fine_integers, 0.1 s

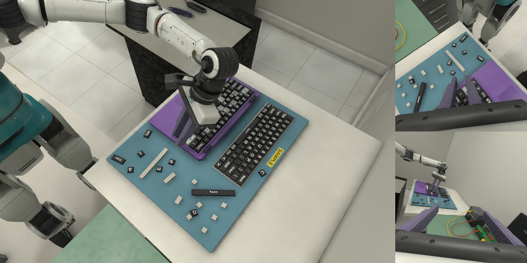R 432 -205 1117, 54 82 -19, 83 -48 29, 128. L 478 319 933, -22 -35 -91, -85 52 0, 23. Base. Camera 747 79 1559, -33 39 -86, 79 62 -2
43178,-20545,111681,-17137,-12830,-16657,12800,47806,31925,93252,13458,-24070,2851,2300,0,0,0

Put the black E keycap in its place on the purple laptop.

43175,-20558,111696,-17129,-12830,-16660,12800,47455,27723,92436,11357,-24677,2581,2300,10,4,0
